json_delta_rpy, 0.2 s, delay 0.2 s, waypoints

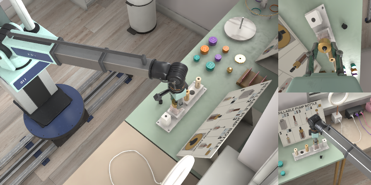R 854 295 894, 0 0 -100, -93 36 0, 40. Base. Camera 1248 -250 2127, -39 33 -86, 75 65 -9

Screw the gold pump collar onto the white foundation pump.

{"arm": {"position": {"x": -0.2, "y": -0.8, "z": -0.2}, "rotation": {"roll": 0.0, "pitch": 0.0, "yaw": -35.4}, "grip": 0.37}, "base": {"forward": 0.0, "left": -0.4, "turn_left": 0.0}}
